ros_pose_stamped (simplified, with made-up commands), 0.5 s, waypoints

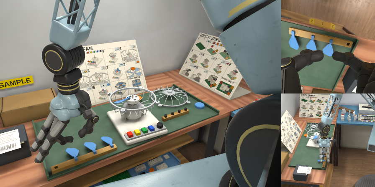R 545 249 107, 1 1 -100, -39 92 1, 19, tips 0 -22 157, 30 124 157, 0 20 160, -30 119 162. Camera -49 235 566, 84 -29 -46, -32 -95 1
pose: {position: {x: 0.5450, y: 0.2487, z: 0.1070}, orientation: {x: -0.198, y: 0.980, z: 0.004, w: 0.006}}
gripper: {position: 0.0186}
thumb: {thumb_x: 0.0000, thumb_y: -0.0223, thumb_z: 0.1575}
index: {index_x: 0.0303, index_y: 0.1244, index_z: 0.1569}
middle: {middle_x: 0.0000, middle_y: 0.0196, middle_z: 0.1600}
ring: {ring_x: -0.0303, ring_y: 0.1189, ring_z: 0.1620}

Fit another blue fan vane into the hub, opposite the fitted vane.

pose: {position: {x: 0.5379, y: 0.2606, z: 0.0511}, orientation: {x: -0.104, y: 0.995, z: 0.006, w: 0.003}}
gripper: {position: 0.0188}
thumb: {thumb_x: 0.0000, thumb_y: -0.0219, thumb_z: 0.1575}
index: {index_x: 0.0303, index_y: 0.1243, index_z: 0.1571}
middle: {middle_x: 0.0000, middle_y: 0.0188, middle_z: 0.1599}
ring: {ring_x: -0.0303, ring_y: 0.1244, ring_z: 0.1565}
